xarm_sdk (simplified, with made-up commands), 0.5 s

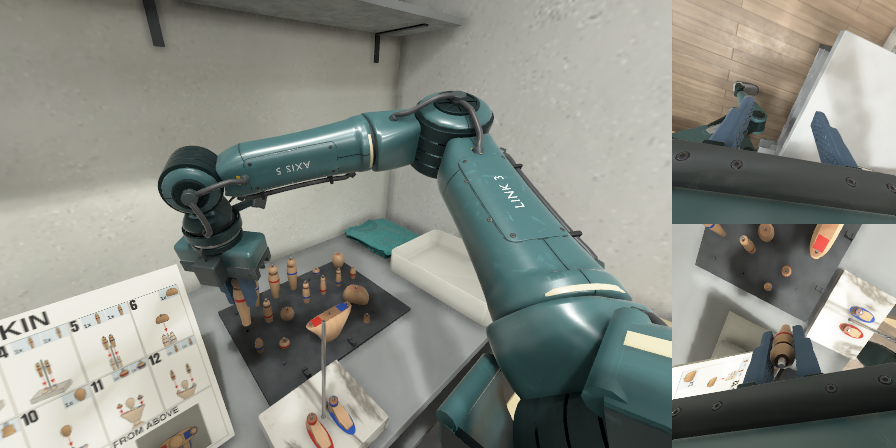R 457 -165 227, 13 -17 -98, -78 -62 0, 21. L 182 511 170, 1 0 -100, 99 10 1, 66. Base. Head -40 26. Camera 100 -59 522, 69 -58 -44, -64 -77 0
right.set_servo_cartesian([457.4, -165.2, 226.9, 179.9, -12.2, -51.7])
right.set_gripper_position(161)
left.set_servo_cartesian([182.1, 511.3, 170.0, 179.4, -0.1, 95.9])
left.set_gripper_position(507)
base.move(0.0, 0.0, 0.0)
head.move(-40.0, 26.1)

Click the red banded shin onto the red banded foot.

right.set_servo_cartesian([338.1, -141.9, 187.8, 179.2, -12.0, -65.2])
right.set_gripper_position(4)
left.set_servo_cartesian([181.8, 511.4, 169.6, 179.3, -0.1, 95.9])
